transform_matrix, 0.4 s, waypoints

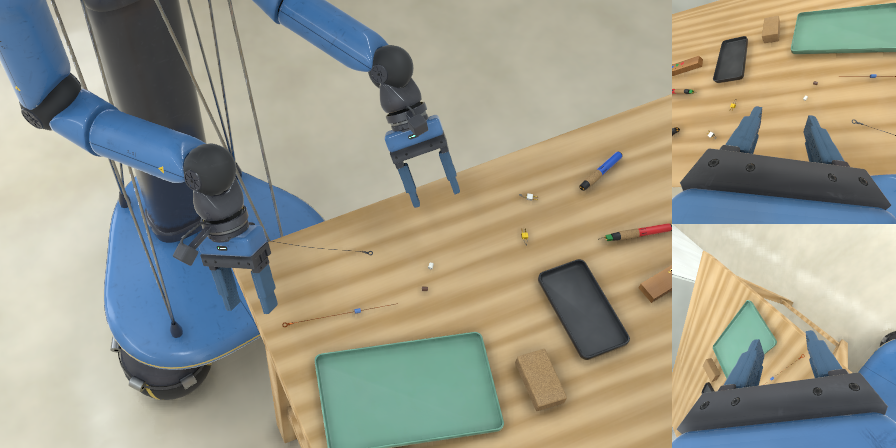R 488 -105 146, 58 -10 -81, -70 -58 -43, 60. L 452 272 96, 76 -6 -65, -34 -89 -31, 60. Camera 1120 -349 1488, -43 27 -86, 53 85 0
right matrix: 0.425 -0.697 0.577 0.488 -0.812 -0.576 -0.098 -0.105 0.401 -0.427 -0.811 0.146; gripper: 0.060
left matrix: 0.559 -0.336 0.758 0.452 -0.451 -0.890 -0.062 0.272 0.696 -0.308 -0.649 0.096; gripper: 0.060

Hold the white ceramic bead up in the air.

right matrix: -0.024 -0.948 0.317 0.444 -0.987 -0.028 -0.159 -0.032 0.159 -0.317 -0.935 0.113
left matrix: 0.229 -0.695 0.682 0.468 -0.896 -0.424 -0.131 0.261 0.380 -0.581 -0.720 0.091
